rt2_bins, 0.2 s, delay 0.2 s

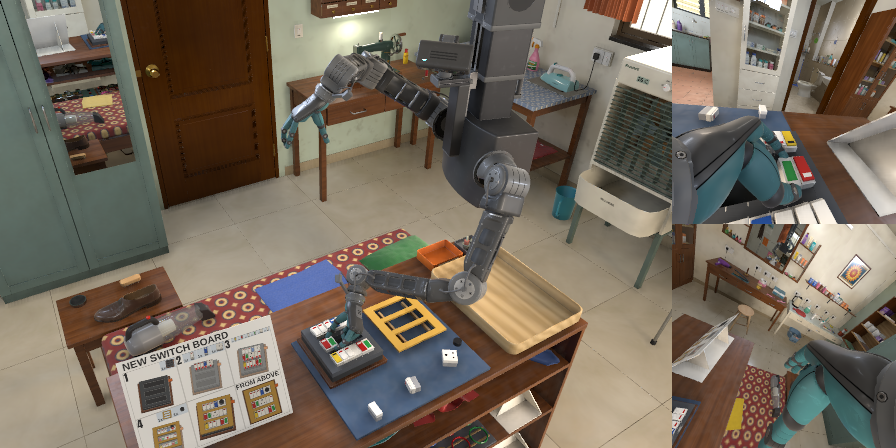R 587 39 652, 0 0 -100, 100 0 0, 96, tips 15 -12 123, 21 106 124, 4 106 125, -13 107 122. L 565 293 76, 71 19 -68, 27 -96 2, 25, tips 18 -18 124, 19 -71 125, 7 -45 63, -10 -43 56. Base. Camera 845 1454 1380, -19 -79 -58, -97 24 0

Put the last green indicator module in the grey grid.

0 128 128 128 128 128 128 0 128 128 128 128 128 128 128 128 128 128 128 128 129 128 131 127 127 128 229 128 128 128 128 128 128 128 128 128 128 128 128 128 128 128
